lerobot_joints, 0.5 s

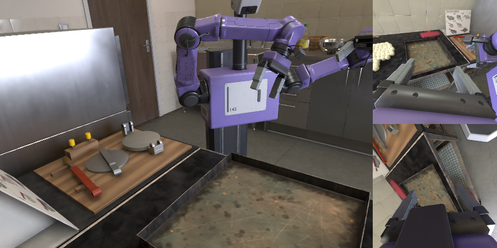R joints 154 8 70 95 4 -134 -80, 365 -41 241, 16 -45 -88, -29 83 -48, 94. L joints 139 65 74 96 133 74 -66, 494 176 352, 28 -86 -42, -96 -26 -10, 94. Torso joints 595. Base. Camera 1133 -465 489, -91 17 -39, 21 98 -6
{"right_j1.pos": 153.7, "right_j2.pos": 8.2, "right_j3.pos": 69.8, "right_j4.pos": 95.0, "right_j5.pos": 4.2, "right_j6.pos": -134.4, "right_j7.pos": -80.0, "right_grip.pos": 100, "left_j1.pos": 138.6, "left_j2.pos": 64.9, "left_j3.pos": 73.8, "left_j4.pos": 96.0, "left_j5.pos": 132.8, "left_j6.pos": 74.1, "left_j7.pos": -66.3, "left_grip.pos": 100, "t1.pos": 594.7, "forward.pos": 0.0, "left.pos": 0.0, "turn_left.pos": 0.0}

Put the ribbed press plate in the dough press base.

{"right_j1.pos": 153.4, "right_j2.pos": 8.4, "right_j3.pos": 70.1, "right_j4.pos": 95.0, "right_j5.pos": 4.6, "right_j6.pos": -135.2, "right_j7.pos": -78.9, "right_grip.pos": 100, "left_j1.pos": 138.5, "left_j2.pos": 64.6, "left_j3.pos": 73.9, "left_j4.pos": 95.9, "left_j5.pos": 132.8, "left_j6.pos": 73.8, "left_j7.pos": -66.1, "left_grip.pos": 100, "t1.pos": 594.3, "forward.pos": 4.3, "left.pos": -0.4, "turn_left.pos": -10.9}
